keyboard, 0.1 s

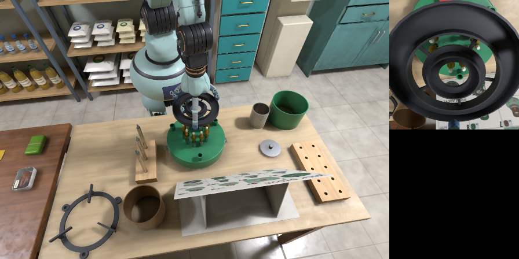R -2 522 498, 0 100 1, 86 0 -52, 142, tips 0 -88 143, 76 44 143, -76 44 143. Base. Camera 766, -1 80 61, 100 1 0

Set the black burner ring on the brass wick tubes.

> a1 f21 s1
